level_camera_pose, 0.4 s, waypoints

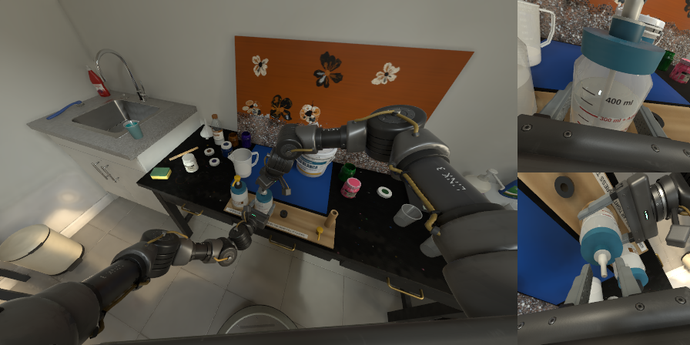R 23 567 457, -22 95 22, -71 -1 -71, 36. L 29 689 466, 48 14 86, 87 0 -49, 79. Base. Head -3 46. Camera 748, 0 72 69, 100 0 0
R506642364478595522429499429036 L507672366548514586587500451079 B500500500 E500500

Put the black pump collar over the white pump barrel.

R507639364478595522429499430036 L507672366548514586587500451075
